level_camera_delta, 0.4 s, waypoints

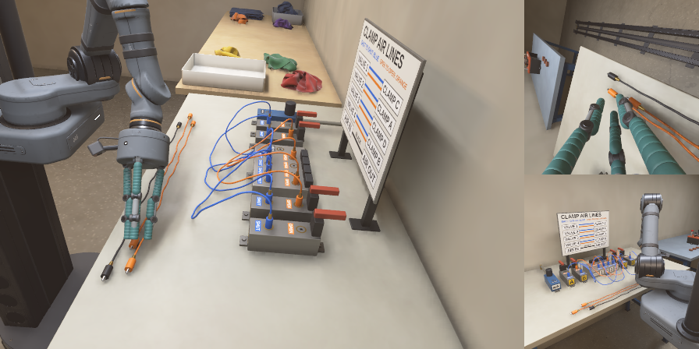R -199 490 509, 5 72 -69, -89 35 29, 28. Base. Camera 1362, 5 54 84, 100 -10 0

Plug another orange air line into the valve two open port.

R496525466500509500500 B500500500
